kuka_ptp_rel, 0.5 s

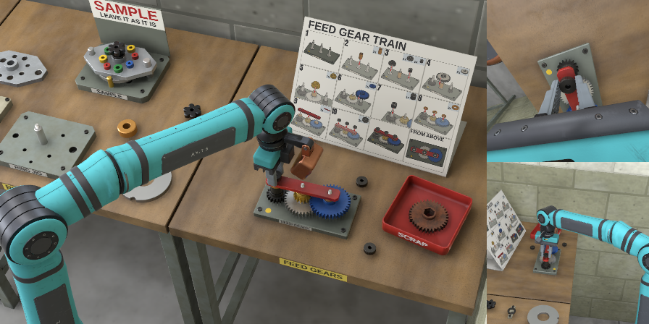R joints 35 1 99 0 80 60, 558 -345 97, 0 0 -100, 100 -9 0, 27. Camera -524 -809 1565, 57 29 -77, 36 -93 -8

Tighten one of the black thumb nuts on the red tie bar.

PTP_REL {A1 0.01, A2 -0.19, A3 0.24, A4 0.11, A5 -0.39, A6 60.12}
GRIP(23.1)
